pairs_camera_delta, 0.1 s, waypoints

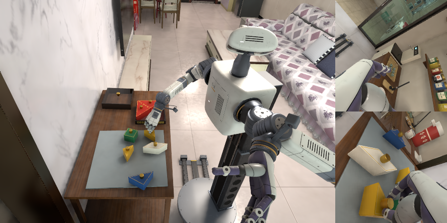R -109 122 1381, -36 71 60, -22 56 -80, 7, tips 15 29 124, 16 58 126, 6 44 67, -10 38 59, -21 39 54. L 130 178 445, -92 27 -29, -37 -83 42, 96, tips 15 12 123, 21 -106 124, 4 -106 125, -13 -107 122, -28 -104 102. Base. Camera 1048, 5 -78 -63

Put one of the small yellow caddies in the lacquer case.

R: position x=+0 y=-38 z=+1 rotation rx=+0.4 ry=+0.1 rz=+0.0 grip=-7 thumb thumb_x=+4 thumb_y=+31 thumb_z=-13 index index_x=+5 index_y=-31 index_z=-16 middle middle_x=+0 middle_y=+0 middle_z=+0 ring ring_x=+0 ring_y=+0 ring_z=+0 little little_x=+1 little_y=+0 little_z=+2 | L: position x=+0 y=+1 z=+0 | base forward=+0 left=+0 turn_left=+0.1
